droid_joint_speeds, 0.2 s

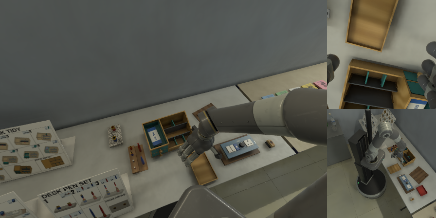R joints 3 16 49 139 -31 37 -106, 308 236 176, -1 1 -100, -94 35 1, 132, tips 0 -79 176, 30 76 178, 0 76 178, -30 76 178. Torso joints 774. Base. Head 38 53. Camera -2 202 875, 47 37 -80, 61 -79 0

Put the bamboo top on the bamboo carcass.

[0.30, -0.08, -0.30, 0.30, 0.19, -0.38, 0.39, 0.14, 0.000, 0.000, 0.000, 0.000, 0.000, 0.000, 0.000, 0.000, 0.000, 0.000, 0.000, 0.000, 0.000, 0.000, 0.000, 0.00, 0.00, 0.00]
